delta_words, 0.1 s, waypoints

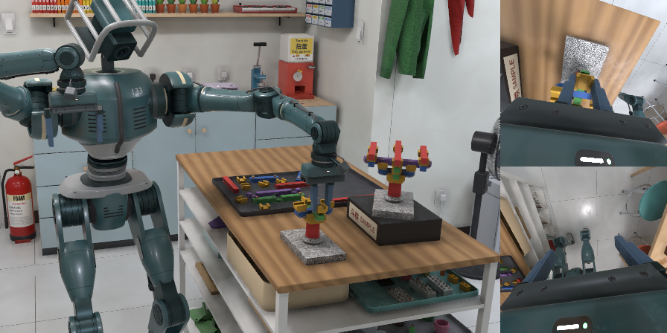R -435 408 1546, 0 100 0, -90 0 -44, 110. L 205 604 1621, -1 100 0, -95 -1 -32, 30. Base. Camera 1551, 1 29 96, 100 -2 0

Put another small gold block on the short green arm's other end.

R up 1 L down 4 tipaway 0 close 4 B500500500
